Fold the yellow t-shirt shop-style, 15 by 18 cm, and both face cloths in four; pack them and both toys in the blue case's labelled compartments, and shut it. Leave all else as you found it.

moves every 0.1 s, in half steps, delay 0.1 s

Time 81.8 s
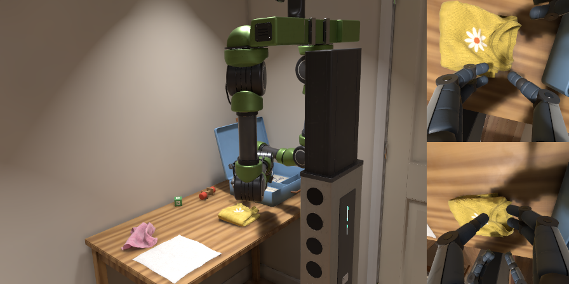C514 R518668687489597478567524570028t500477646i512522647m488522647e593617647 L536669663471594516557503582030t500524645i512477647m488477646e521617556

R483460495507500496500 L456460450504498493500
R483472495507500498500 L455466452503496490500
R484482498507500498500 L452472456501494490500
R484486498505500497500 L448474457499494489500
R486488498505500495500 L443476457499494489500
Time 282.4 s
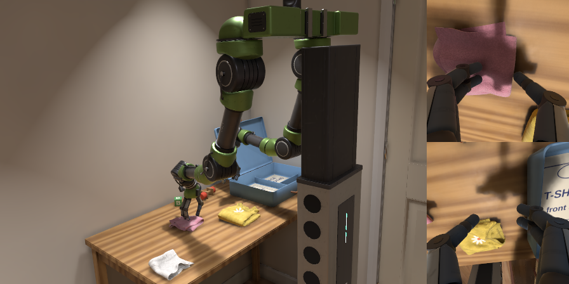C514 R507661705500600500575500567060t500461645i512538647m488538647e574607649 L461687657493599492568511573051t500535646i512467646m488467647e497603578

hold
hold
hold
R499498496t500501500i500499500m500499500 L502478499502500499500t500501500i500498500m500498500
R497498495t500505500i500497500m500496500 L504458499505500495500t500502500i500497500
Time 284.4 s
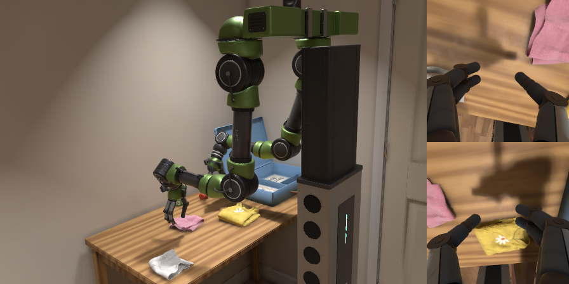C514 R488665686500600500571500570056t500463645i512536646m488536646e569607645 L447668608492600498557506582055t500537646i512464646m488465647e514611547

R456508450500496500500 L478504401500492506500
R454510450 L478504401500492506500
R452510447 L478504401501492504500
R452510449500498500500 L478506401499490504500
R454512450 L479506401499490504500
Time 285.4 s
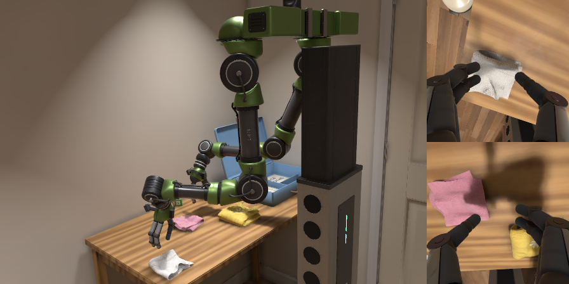C514 R468670665500600500569500573056t500463645i512536646m488536646e558604642 L438672566486599498546508588055t500537646i512464646m488465647e524611545

R470530467 L488532414502508501500
R478530473 L491534427500510500500
R484524481 L494528446501508498500
R492514490 L500516469
hold
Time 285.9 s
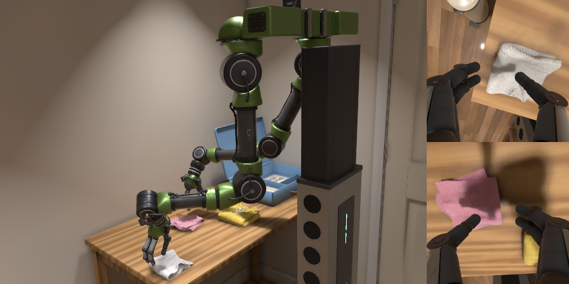C514 R463676660500600500568500573056t500463645i512536646m488536646e554602642 L436678552486599501551506586055t500537646i512464646m488465647e520611546

hold
hold
L502498501
hold
hold
hold
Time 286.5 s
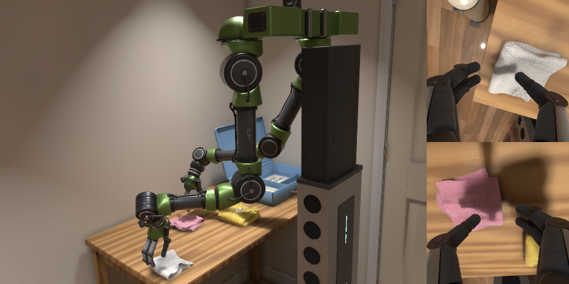C514 R463676660500600500568500573056t500463645i512536646m488536646e554602642 L436678551486599500551507586055t500537646i512464646m488465647e520611546

L501498502
hold
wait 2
R502506501499500502500t500501500 L501504498501502498500t500499500m500501500
R502514501497500503500t500505500i500496500m500496500 L501512498504504495500t500494499i500504500m500504500
R500526500496500505500t500503500i500497500m500497500 L501522498505508489500t500497500i500503500m500503500
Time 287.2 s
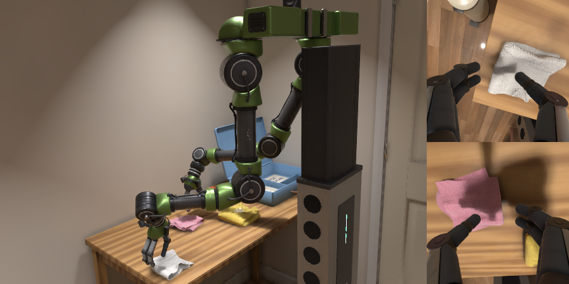C514 R463677660500600500568501573055t500463645i512536646m488536646e554602642 L435679551487599501551506585055t500536646i512464646m488465647e518611546

R499532502494500507500t500508498i500493499m500493499 L500528500508510486500t500492498i500507499m500506499
R499538502494500507500t500502500i500497500m500497500 L498532499509510484500t500481495i500515497m500515497
R499538502494500507500t500507499i500495499m500494499 L498534499509510484500t500497500i500504500m500504500
R502538501495500505500t500499501i500499501m500499501 L500534500508508486500t500496500i500504500m500504500
R504538501495500505500t500506500i500495500m500495500 L500532500505506489500t500508503i500497502m500496502
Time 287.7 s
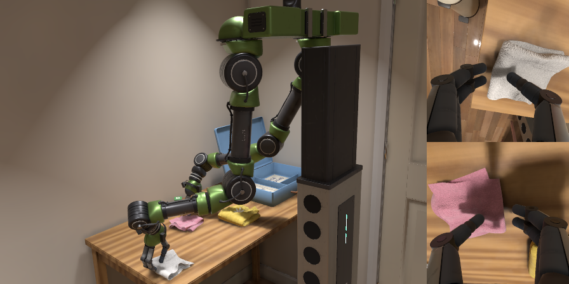C514 R462685660496600495568506573041t500471645i512530646m488529646e552601644 L435685551498600507557495582031t500523643i512475645m488475645e509611545

R504532499t500498501i500501501m500501501 L502526499i500498501m500497501
R502522501 L502518499501502496500
hold
R502504501t500498500 L502504501
hold
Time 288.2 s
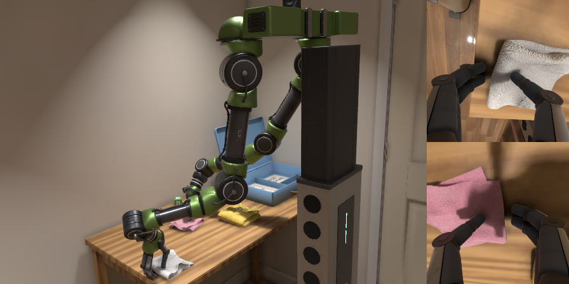C514 R462690660494600493568509573042t500470646i512529647m488529647e550599645 L435690551503600509559491580040t500529646i512472646m488472647e505611544

Rm500501500
Ri500501500 L502500501
R502500499t500501500i500499500m500499500 Lt500499500
Rt500504499i500497499m500496499 L504500501t500495499i500503500m500503500
R501500496t500510498i500493499m500492499 L505500504t500490497i500507498m500507498
R499500496t500518495i500486497m500486497 Lt500482494i500514496m500514496
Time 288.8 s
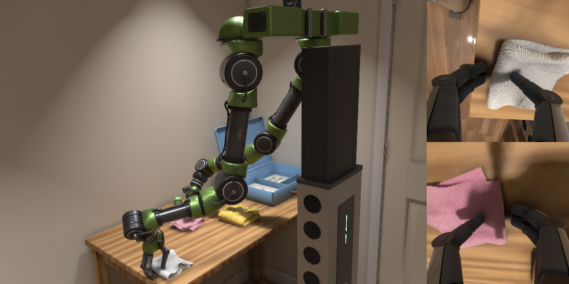C514 R463690660494600493568509573036t500473645i512527646m488526646e549599645 L435690551503600509559491580033t500525645i512475646m488475646e505611544

R497498495t500519494i500484496m500485496 L505500504t500481494i500516496m500516496
R497498495t500517494i500485496m500485496 L505498504t500487496
R499498496t500492504i500505502m500504502 L505498504t500494499m500506499
R499498496t500486506m500510504 L505498505t500501502i500501501m500502501
Rt500488506i500508504m500509504 Lt500503503i500499502m500499502
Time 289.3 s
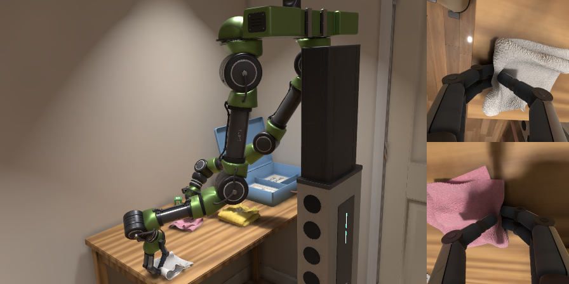C514 R462691659494600493568509573018t500482644i512518645m488517645e549599645 L436691552503600509559491580002t500508640i512490643m488489643e506611544

R499498496 L505498504t500505503i500497502m500497502
R499498496t500501500i500498500m500499500 L505498504t500507503i500495502m500495502
R499500496t500508497i500494498m500493498 L507498504t500509503i500494502m500494502
R499500496t500517494i500488496m500486496 L505498505t500505503i500496502m500497502
Rt500524489i500482493m500481492 L505498504t500502501m500498501
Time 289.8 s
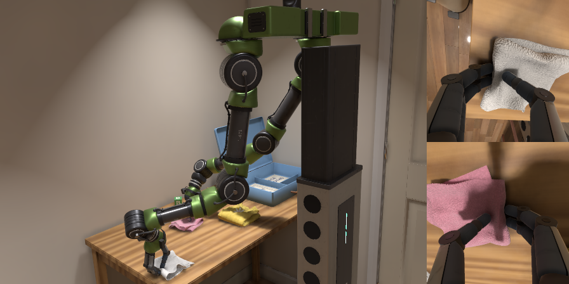C514 R461691658494600493568509573013t500486643i512516645m488515645e548598645 L436690553503600509559491580017t500518645i512484646m488483646e507611544

R499498498t500524487i500480492m500479491 L505498504t500494498i500504499m500504499
R499498498t500515492i500486494m500486494 L507498504t500485494i500512496m500511496
R499498496t500511495i500489496m500489496 Lt500478490i500518493m500517493
R499498496 L505498504t500476486i500521491m500521491
R499498496t500511495 L505500504t500483491i500515494m500515494
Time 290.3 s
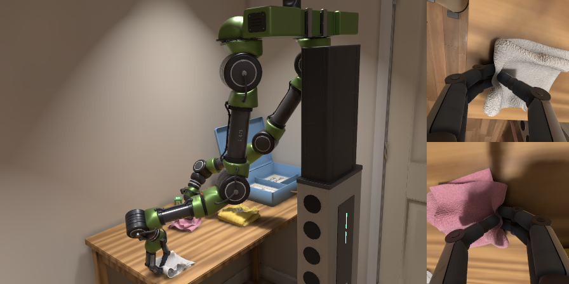C514 R460690657494600493568509573000t500495640i512509643m488507643e547598645 L437690554503600509559491580000t500506641i512492644m488491644e507611545

Rt500510495i500490496m500490496 Lt500488494i500511496m500512496
Rt500509496i500491497m500491497 Lt500491496i500509497m500509497
R502500499t500508498i500493498m500492498 L502498501t500493498i500506498m500507498
Rt500516492i500486494m500486494 Lt500485493i500513494m500513494
Rt500521487i500481491m500481490 Lt500481490i500516492m500517492
Rt500520488m500481490 Lt500482490m500517492
Rt500522486i500480490m500480489 Lt500478486i500520490m500521490
Ri500480490m500479489 Lt500477485i500521489m500522489
hold
Lt500476485
hold
hold
Li500521489
hold
R504500501
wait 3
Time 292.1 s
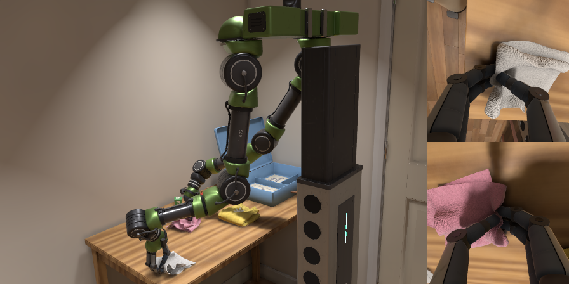C514 R460691657494600493568509573000t500495641i512508644m488507644e547598644 L437691554503600509559491580000t500505641i512492644m488492645e508611545

hold
R502486499499500502500 L505486504501496502500
R502472499497500503500 L509470507503492505500
R502454499495502505500 L513452514504486507500
R502442499493502509500i500480490 L518442519506484508500
R506436502493510509500 L520438526507482506500
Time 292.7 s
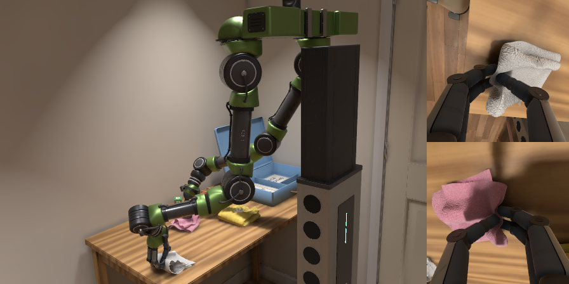C514 R460684656491599491568513572000t500495641i512508644m488507644e551600643 L439684556499599511554491584000t500505641i512492644m488492645e514611545

R507434506493518509500 L520438532508484502500
R510434509493524509500 L519440538506484500500
R513438512492528508500 L517442542507486498500
R517440515493528509500 L518446547509486498500
R520444518493528509500 L520448549509486498500
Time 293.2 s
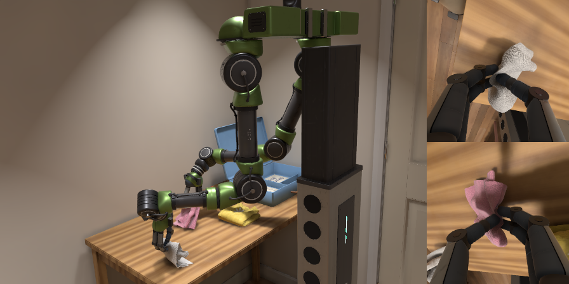C514 R461671658483598488578521559000t500495641i512508644m488506644e562605640 L442671564497599516544487589000t500505641i512493644m488492645e522611546

R520448518493526509500 L522452550509486498500
R520454518493528509500 L522454550509488498500
R520458518496528507500 L522460550
R522460518500528508500 L520462549507498498500
R524462517500528506500 L520464549507500498500
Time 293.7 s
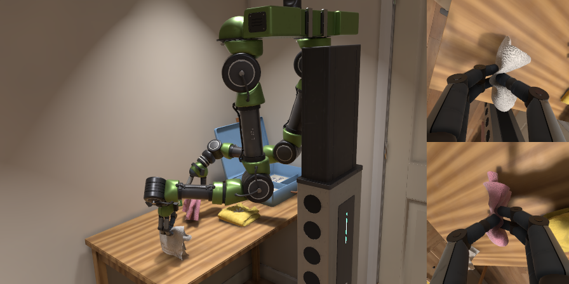C514 R465661663475596489587527541000t500495641i512508644m488506644e571608637 L446662576497598520537482591000t500505641i512493644m488492645e528611545

R526464518500528506500 L522462550509502498500
R528464518500528506500 L522464550
R530464519500530506500 L521464551506502500500
R535466518500530506500 L521466551506500500500
R536468520500530506500 L523466552509500498500
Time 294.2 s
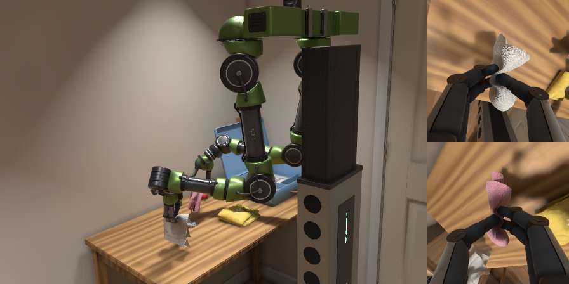C514 R471653667469595495593531521000t500495641i512508644m488506644e581610632 L450654587498597525537478590000t500505641i512493644m488492645e530610544

R538470521502528507500 L523468552509502498500
R538470521502528507500 L523470552
R540472521500528506500 L523472552506502500500
R542474522500528506500t500522486 L523472554506502500500
R544476522500528506500 L523474554509502498500
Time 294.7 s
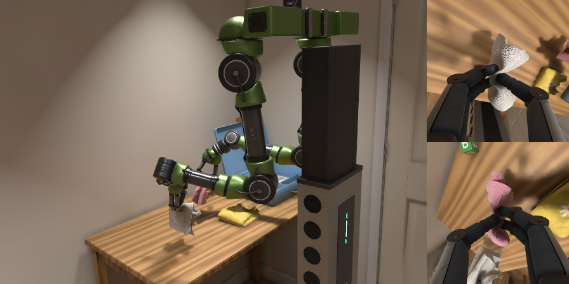C514 R479647672464593503593536502000t500495641i512508644m488506644e590611628 L455648598499596529538473588000t500505641i512493644m488492645e531610541

R546478523500530506500 L523476554
R547480523500530506500 L524478554507500498500
R549484524501530504500 L524478556506500500500
R551486524503528505500 L524482556508502500500
R551490524503528505500 L524484556508502500500
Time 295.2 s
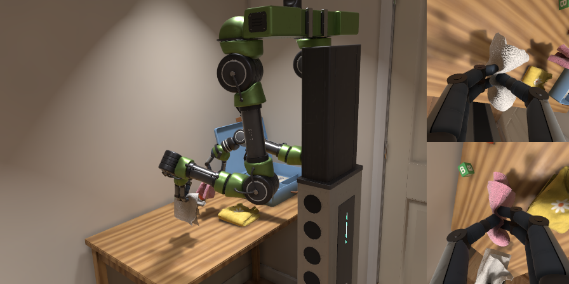C514 R489643677462592511590540481000t500495641i512508644m488506644e598611622 L460643611500594534539469587000t500505641i512493644m488492645e530610539

R544492520501524504500 L520490547
R533496515501518504500 L515492535504500499500
R520498510 L509496519
hold
hold
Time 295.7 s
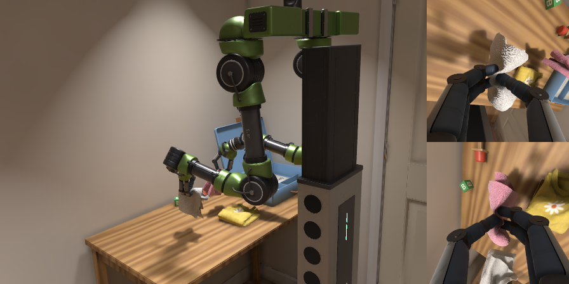C514 R495642681461590516586542471000t500495641i512508644m488506644e603610619 L463642618500593536539467586000t500505641i512493644m488492645e528610539

hold
hold
hold
R501498496
L503498497
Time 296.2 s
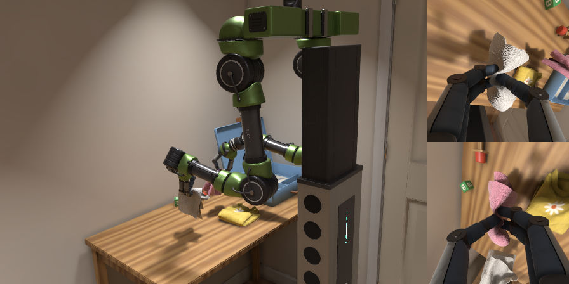C514 R495642681461591517586542471000t500495641i512508644m488506644e603610619 L463642618500593536539466586000t500505641i512493644m488492645e528610539

hold
hold
hold
hold
hold
B502494496
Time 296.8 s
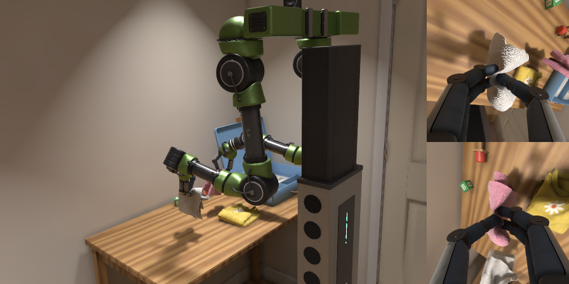C514 R495642681461591517586542471000t500495641i512508644m488506644e603610619 L463642618500593536539466586000t500505641i512493644m488492645e528610539

B505484489
B508472480
B511461472
B513451466
B515443461
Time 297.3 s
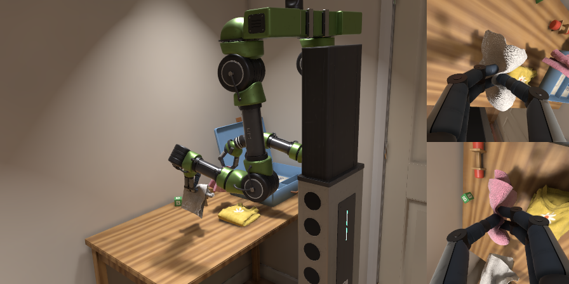C514 R508642696462591519584542466000t500496641i512508644m488506644e614610630 L472642636503593537544466583000t500505641i512493644m488492645e534610556

B516438457
B517435454
B517435453
Rt500522486 B516436454
B515440457
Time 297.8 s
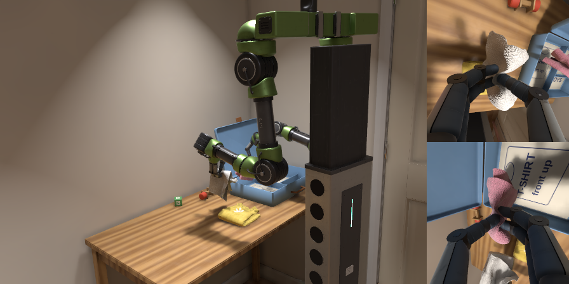C514 R546642734466591525577542453000t500496641i512508644m488506644e641610652 L501642681509593535557466575000t500505641i512493644m488492645e549610592

B514445461
B513453466
R497498495500502500500 L497500495 B511462473
B508474481
B504485489
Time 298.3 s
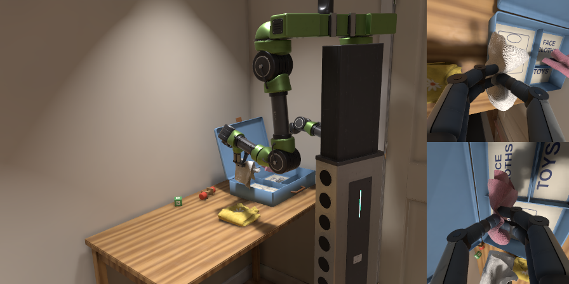C514 R581642759469591529570542443000t500496641i512508644m488506644e661610664 L529642711512593534566467567000t500505641i512493644m488492645e563610614

hold
hold
hold
hold
hold
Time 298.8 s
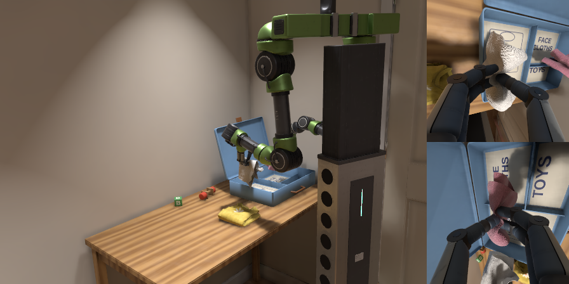C514 R582642760469591529570542442000t500496641i512508644m488506644e662610664 L530642713513593534567466566000t500505641i512493644m488492645e564610615

hold
hold
hold
hold
hold
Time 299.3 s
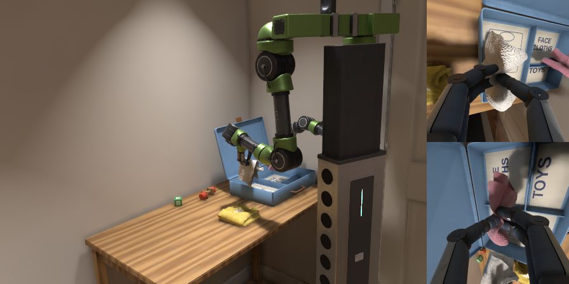C514 R583642761469591529570542442000t500496641i512508644m488506644e662610664 L531642713513593534567466566000t500505641i512493644m488492645e564610616

hold
hold
hold
R501504511503500503500
R498512522505502504500
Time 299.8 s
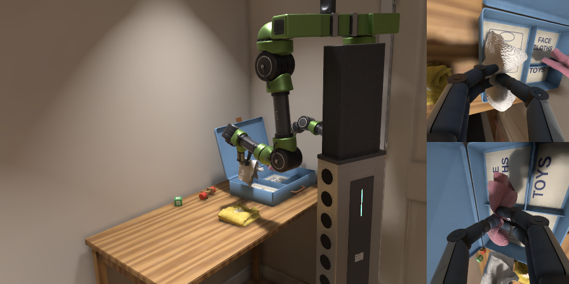C514 R583642760469591529570542442000t500496641i512508644m488506644e662610664 L531642713513593534567466566000t500505641i512493644m488492645e564610616

R496522538509502507500
R495528548512502508500
R494534550514502508500
R495540548514502508500
R495542542514502510500
